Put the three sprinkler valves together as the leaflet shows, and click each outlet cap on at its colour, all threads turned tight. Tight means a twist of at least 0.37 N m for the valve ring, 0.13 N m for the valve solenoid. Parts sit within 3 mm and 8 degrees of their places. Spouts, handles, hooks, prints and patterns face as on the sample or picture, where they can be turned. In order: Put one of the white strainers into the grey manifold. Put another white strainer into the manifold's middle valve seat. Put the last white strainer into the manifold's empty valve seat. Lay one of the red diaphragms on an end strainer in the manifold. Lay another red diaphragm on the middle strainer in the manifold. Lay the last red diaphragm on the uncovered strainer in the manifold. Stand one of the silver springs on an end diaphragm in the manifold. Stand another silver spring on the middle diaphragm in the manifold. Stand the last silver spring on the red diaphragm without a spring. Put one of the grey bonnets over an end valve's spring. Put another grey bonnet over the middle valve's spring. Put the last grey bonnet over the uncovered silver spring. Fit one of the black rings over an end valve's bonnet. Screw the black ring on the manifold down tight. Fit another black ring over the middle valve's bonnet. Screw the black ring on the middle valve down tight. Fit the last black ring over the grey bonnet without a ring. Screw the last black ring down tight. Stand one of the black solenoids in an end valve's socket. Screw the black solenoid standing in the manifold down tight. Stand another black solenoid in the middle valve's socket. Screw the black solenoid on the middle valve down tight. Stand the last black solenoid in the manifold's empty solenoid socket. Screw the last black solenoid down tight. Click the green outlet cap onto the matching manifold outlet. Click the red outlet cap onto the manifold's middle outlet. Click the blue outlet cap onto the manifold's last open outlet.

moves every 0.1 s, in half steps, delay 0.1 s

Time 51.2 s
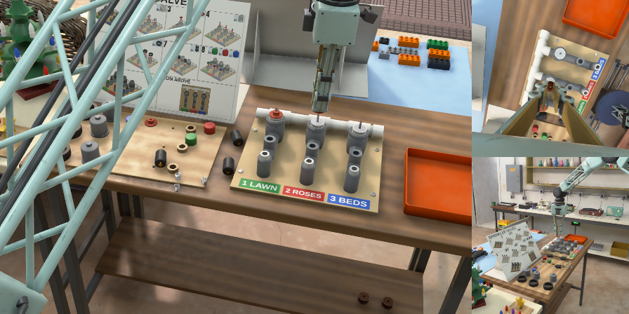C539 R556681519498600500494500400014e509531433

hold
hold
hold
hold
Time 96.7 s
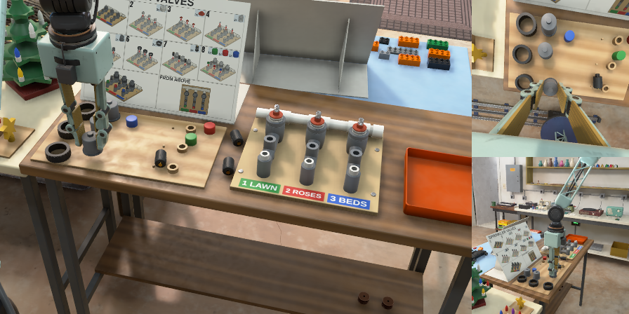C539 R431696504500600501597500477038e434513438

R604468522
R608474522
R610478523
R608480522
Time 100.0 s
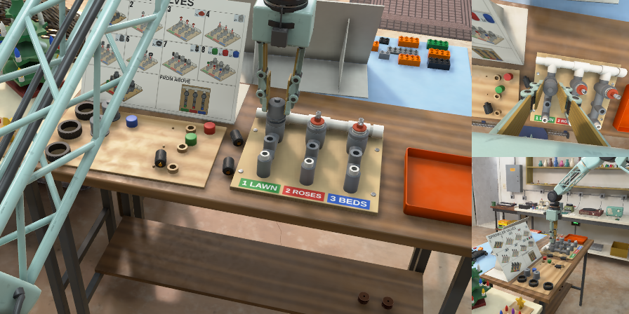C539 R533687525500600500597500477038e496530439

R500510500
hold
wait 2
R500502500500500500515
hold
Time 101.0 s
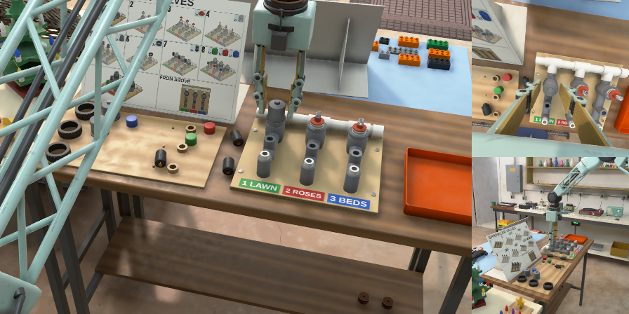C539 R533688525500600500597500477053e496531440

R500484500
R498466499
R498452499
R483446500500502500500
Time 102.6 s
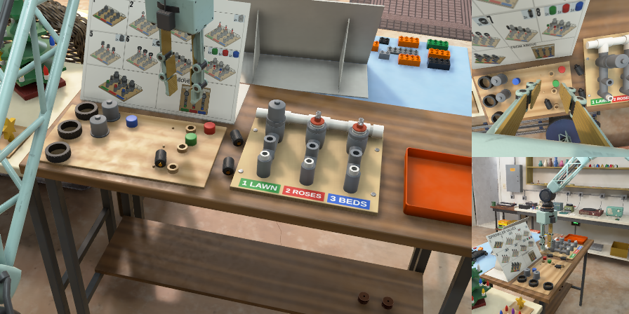C539 R477680527501600500586499449053e464517440

R393510505499516502500
R391512504501516503500
R391512504501516503500
R393514505501516503500
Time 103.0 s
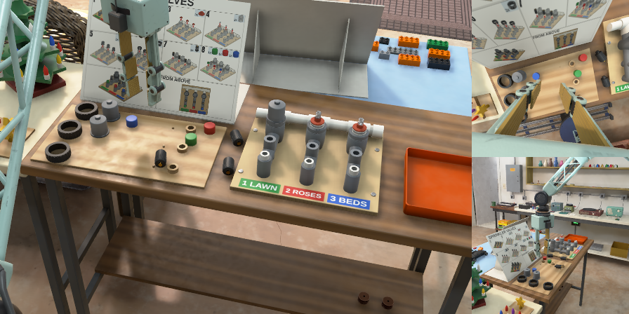C539 R454683528501600500580499439053e450517442

R396516504501514503500
R408520503501510503500
R426522503501508503500
R453524502
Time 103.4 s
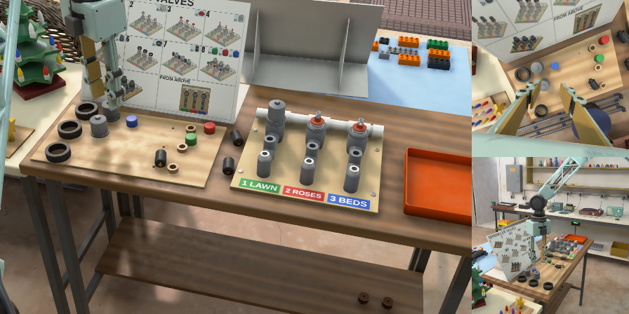C539 R433686529501600500574499432053e437520444

R476522500
R493516500
hold
hold
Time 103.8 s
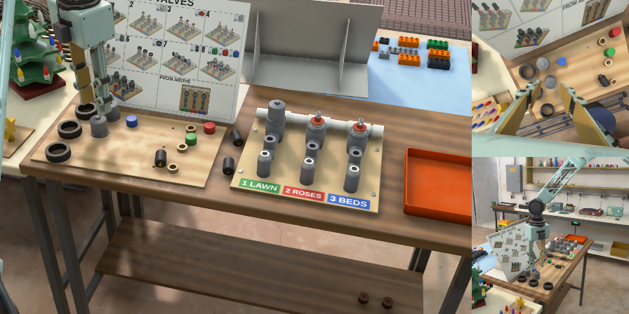C539 R428690529501600500573500431053e433522445

hold
R500502500
R500510500
R500522500
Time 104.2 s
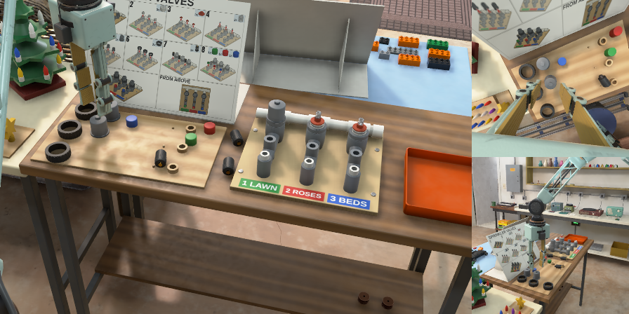C539 R428691529500600500573500431053e433522445

R500536500
R500546500
R499546502
R500540500
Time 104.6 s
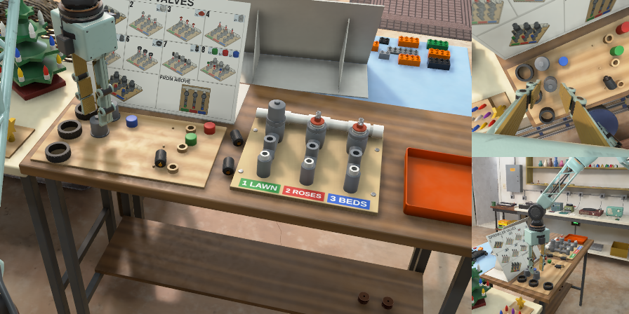C539 R428698529500600500573500431053e433527448

R500526500
R500516500
R500508500
hold
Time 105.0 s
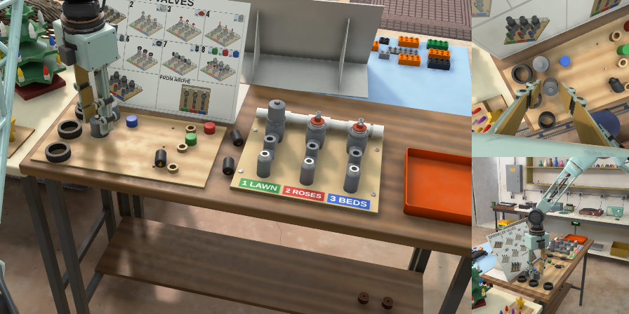C539 R428704529500600500573500431053e433531451

hold
R500500500
R500502500500500500482
hold
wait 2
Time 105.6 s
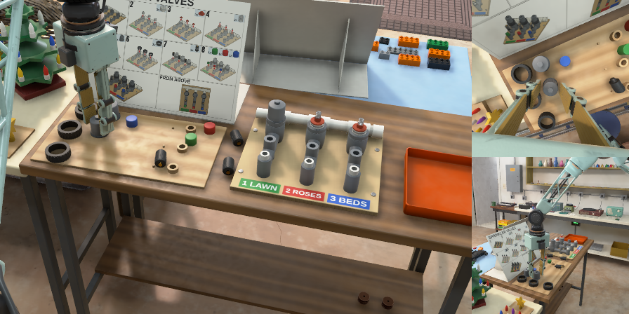C539 R428704529500600500573500431053e433531451

hold
hold
hold
hold
hold
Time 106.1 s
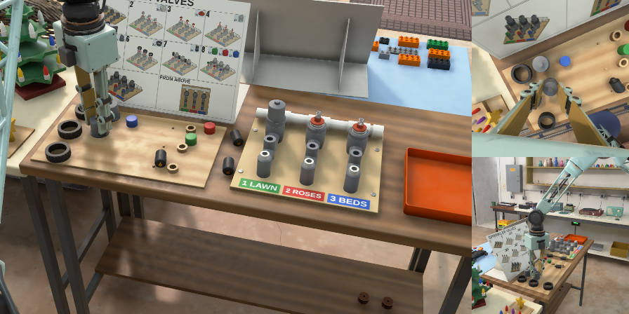C539 R428704529500600500573500431038e433531451

hold
R500486500500500500496
R500470500
R502448501
R507434500
R533434498
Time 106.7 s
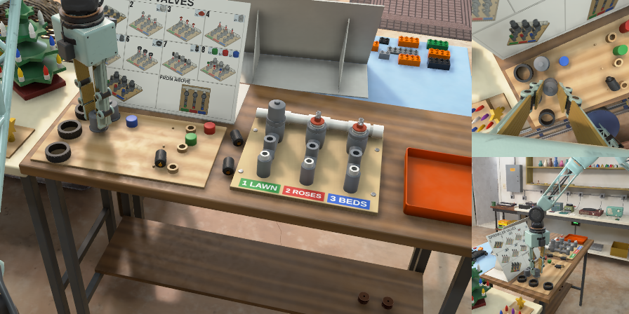C539 R428698529500600501573501431038e433527448

R562444494497500501500
R591460494
R605470491
R612476491
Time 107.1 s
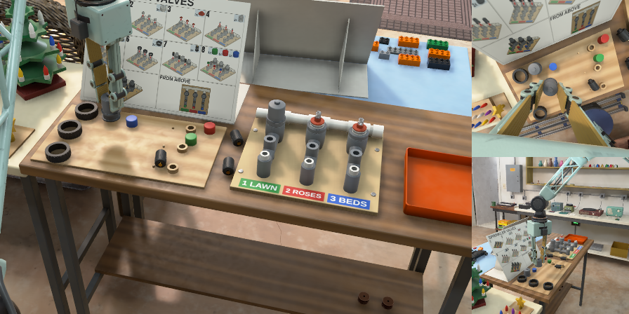C539 R440686528500600500573500431038e441519444

R612480491
R612480491
R612480491
R614478492
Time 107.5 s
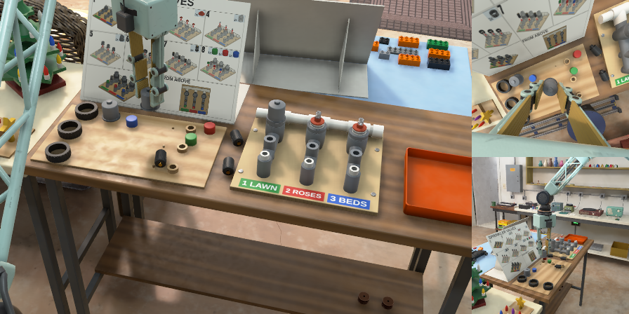C539 R463682526498600500573501431038e455517441

R614478492
R612480491
R610480490
R612480491
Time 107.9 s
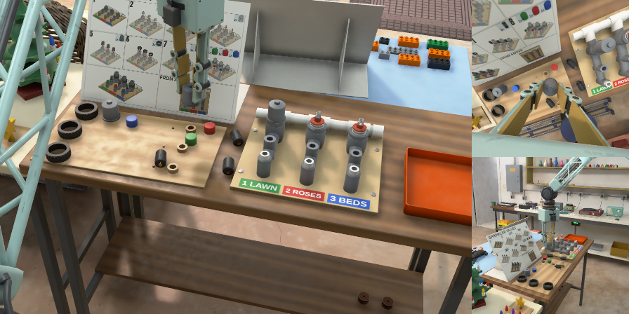C539 R487677525498600500573501431038e469516438

R613478489
R612482491
R612484491
R615490491
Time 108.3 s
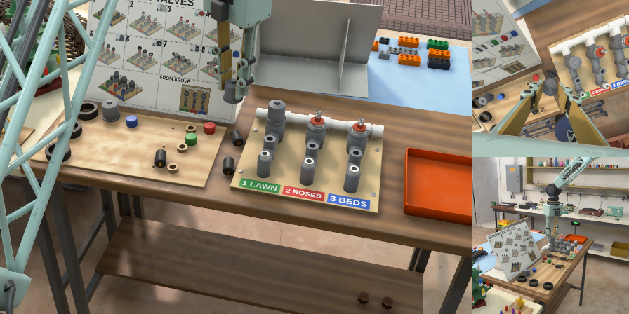C539 R510673523498600500573501431038e482516434

R615494491
R614498492
R612504491
R609514492
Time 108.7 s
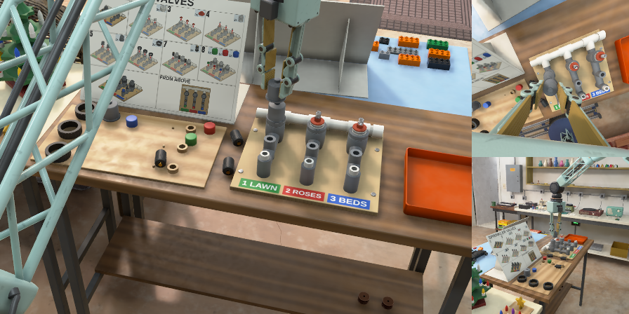C539 R534671521498600499573501431038e495520432

R599526492
R570542496
R538552497
R513546499
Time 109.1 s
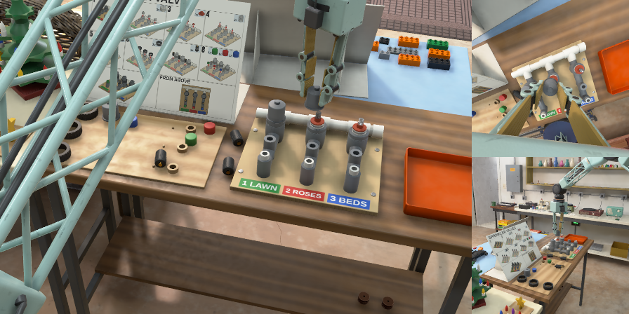C539 R554676519498600499573501431038e508529433

R502530501
R497514501
hold
hold
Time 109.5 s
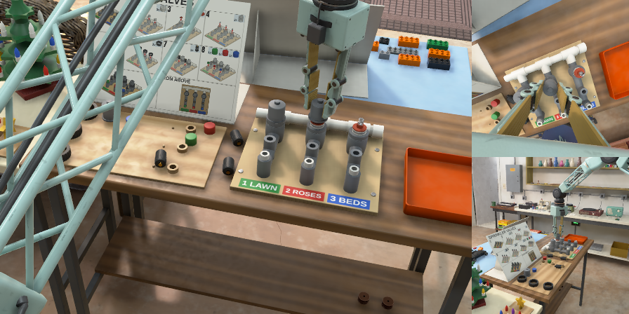C539 R556683519500600500573500431038e509532434

hold
hold
R498504499
R498510499
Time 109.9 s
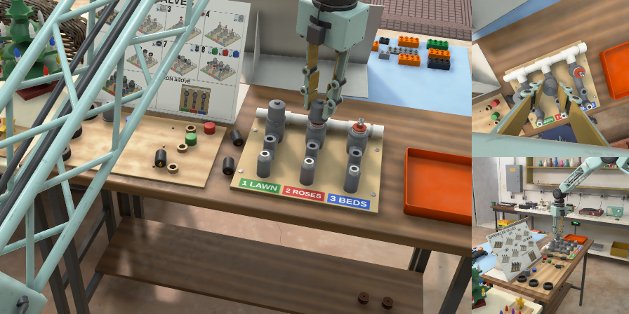C539 R556683519500600500573500431038e509532434

R500514500
R500512500
R500510500
R500512500
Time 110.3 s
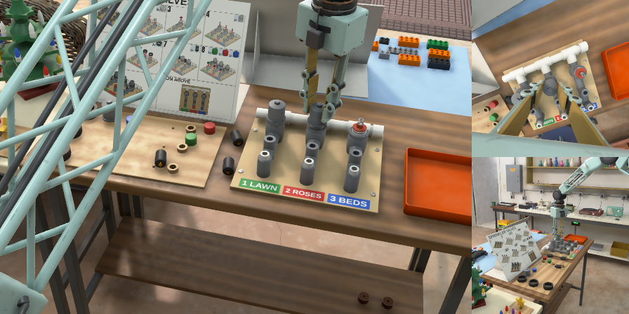C539 R556686519500600500573500431038e509533435

R500512500
R500512500
R500508500
hold
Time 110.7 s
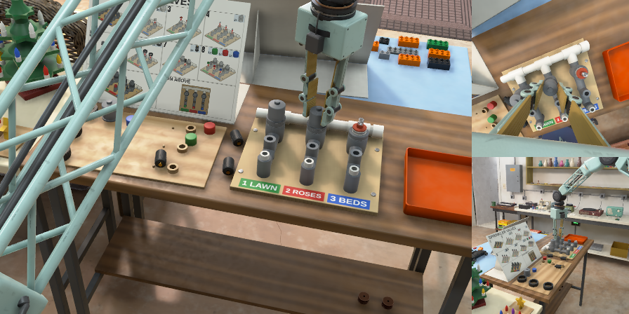C539 R556688519500600500573500431038e510535435

R500500500
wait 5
R500500500500500500514
hold
hold
hold
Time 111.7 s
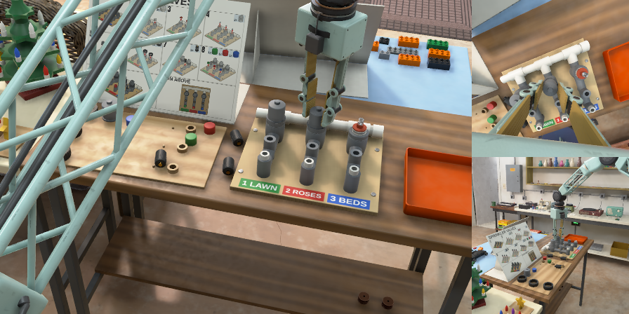C539 R556688519500600500573500431047e510535436

R500498500
R500490500
R500476500
R497456501
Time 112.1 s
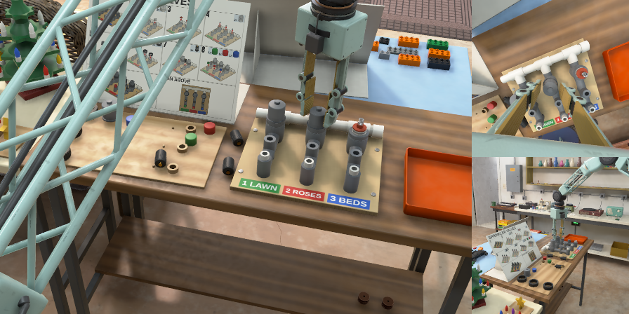C539 R556688519500600500573500431052e509534435

R491444503500502500500
R466446508500504500500
R435462514500504500500
R407480519500506500500
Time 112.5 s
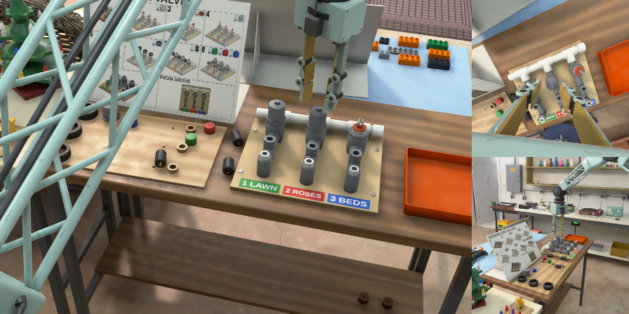C539 R553677520500600500572500430052e506528433

R392492524498508499500
R387500525497508501500
R384504525499508502500
R387506525501510503500
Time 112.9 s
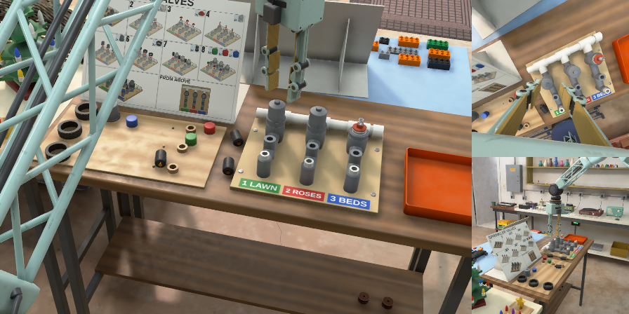C539 R532675524501600500568499427052e493523435

R385510524501510503500
R388510523499510502500
R385512524499510502500
R387514525501510503500
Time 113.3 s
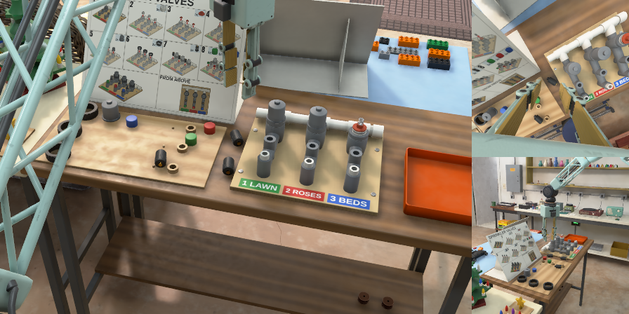C539 R508676529501600500562499422052e480521439

R388514523501510503500
R388512523501510503500
R387512525501510503500
R387514525501510503500
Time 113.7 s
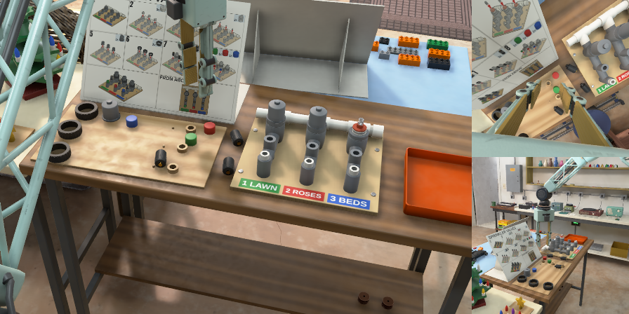C539 R484679534501600500556499417052e466522443

R387514525501508503500
R387514525501508503500
R388512523501508503500
R388514523502508501500
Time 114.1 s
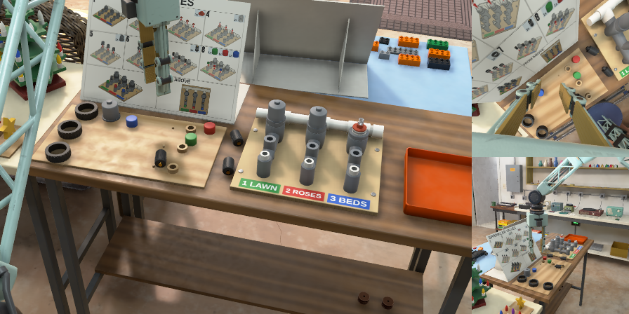C539 R460682540501600499551499414052e452525447

R392518524502508501500
R407524519501506503500
R429528515502504504500
R457526510
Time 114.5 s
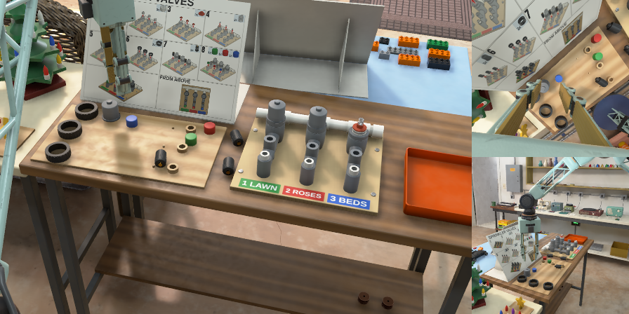C539 R438686544501600499546499411052e439530451

R481522504
R496512502
hold
hold
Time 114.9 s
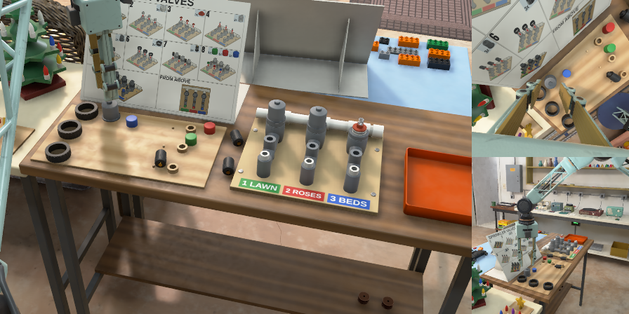C539 R432690545500600500545500411052e436533452

hold
hold
hold
R503500499
hold
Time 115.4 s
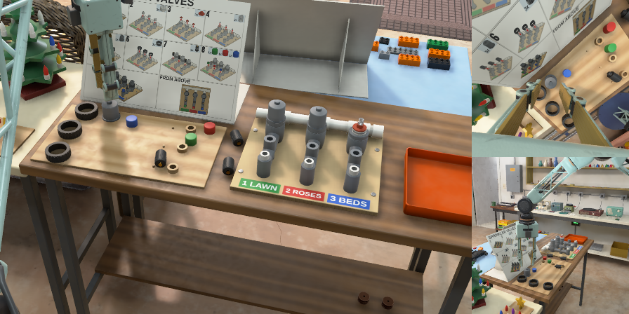C539 R432690545500600500545500411052e436533452

hold
hold
R500510500
R500522500
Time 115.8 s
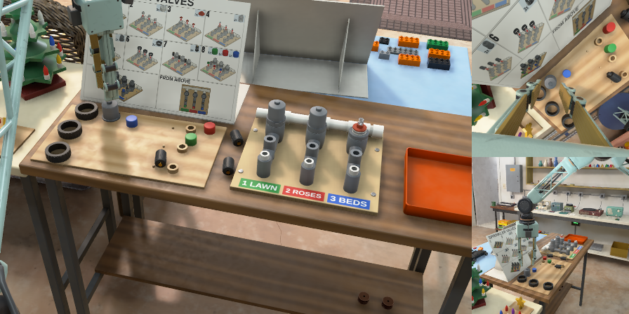C539 R433690545500600500545501411052e436533452

R500540500
R500548500
R500548500
R500538500
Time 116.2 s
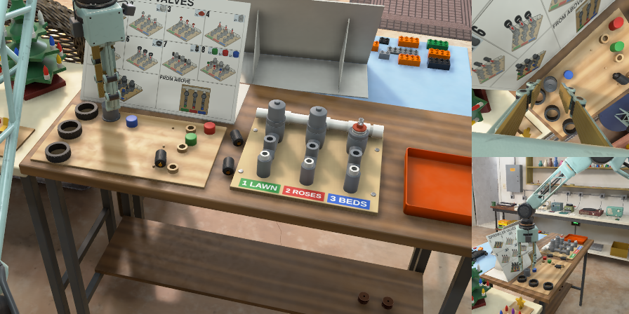C539 R433699545500600500545500411052e436537455

R500526500
R500518500
R500510500
hold
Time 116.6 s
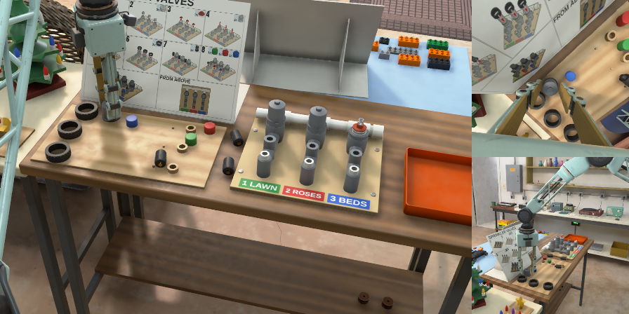C539 R433704545500600500545500411052e436541457

hold
hold
R500498500500500500483
hold
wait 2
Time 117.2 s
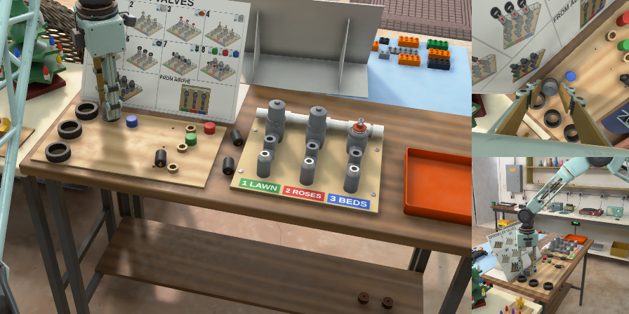C539 R433704545500600500545500411053e436541457

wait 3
R500500500500500500496
hold
hold
R500488500
R501474498
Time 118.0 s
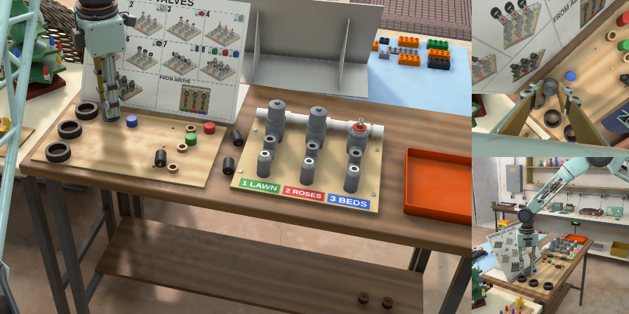C539 R433704545500600500545500411038e436541457

R509454497
R525446495
R556444489
R583452484
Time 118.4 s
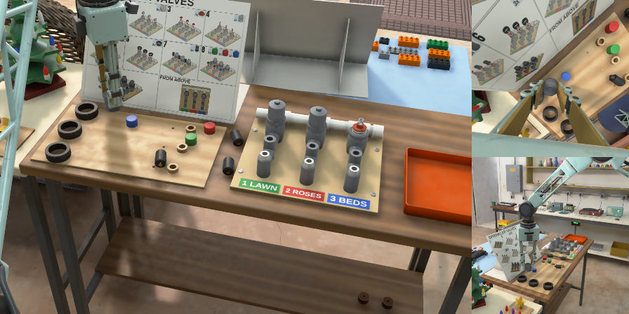C539 R436694545500600501545501411038e437535454

R599464478497502501500
R603470476
R605474477
R605474477
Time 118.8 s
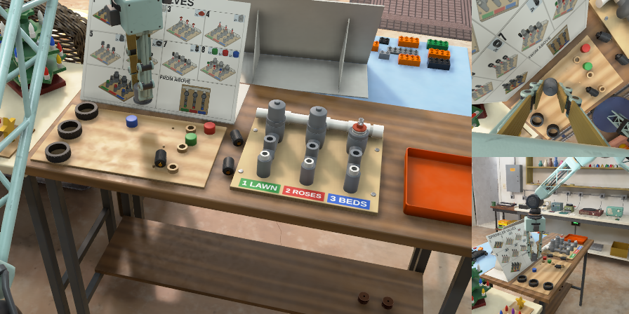C539 R457687540499600501544501410038e449528449

R605474477
R605474477
R605474479
R605474479
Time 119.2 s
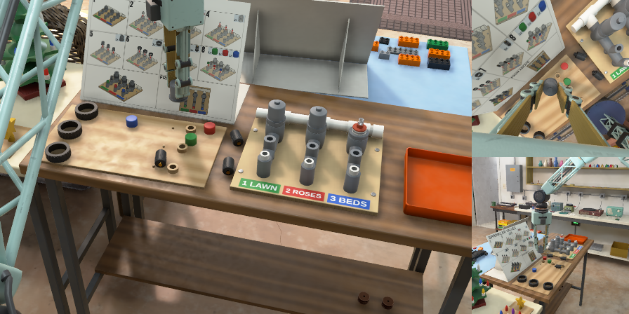C539 R479681535499600500544501410038e462523445

R605474477
R605474477
R605474477
R605476477
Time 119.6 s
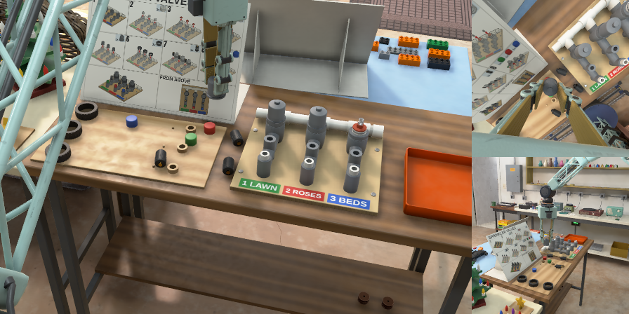C539 R501676531499600500544501410038e475521440

R605478477
R607482478
R608490476
R608494476
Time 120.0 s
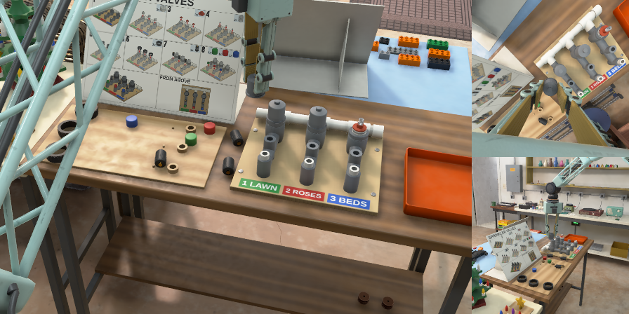C539 R523671526499600500544500410038e487520435

R608498476
R609500477
R608502476
R608502476
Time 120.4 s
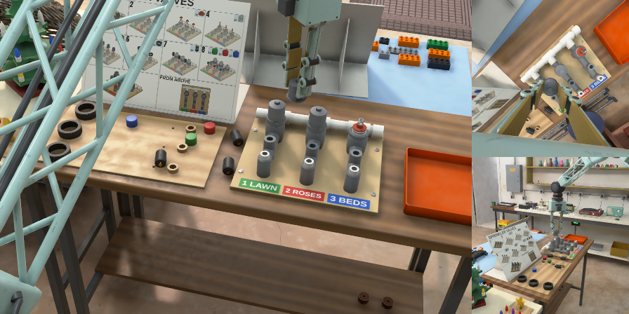C539 R546671521499600500544500410038e500523432

R608502476
R608506476
R601516479
R588526480
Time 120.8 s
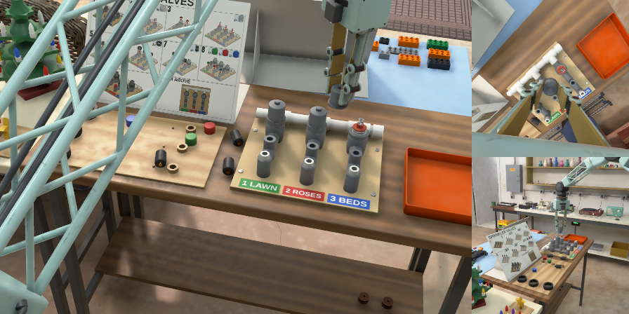C539 R568672516499600499544500410038e513528429

R559542487
R531552494
R510544499
R500528500
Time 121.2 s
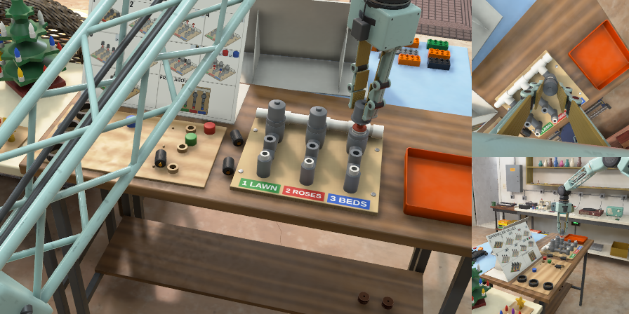C539 R579680513499600499544500410038e522537429

R497510501
hold
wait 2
R500504500
R500508500
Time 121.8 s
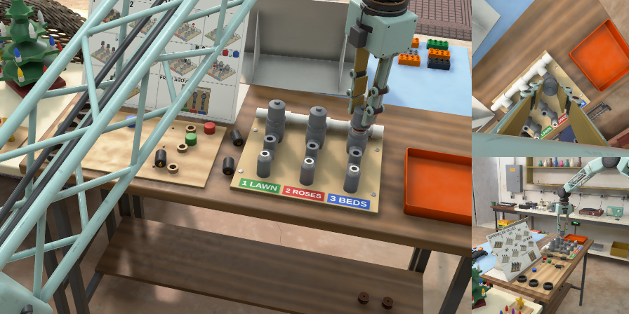C539 R579683513500600500544500410038e522538430

R500512500
R500512500
R500512500
R500512500
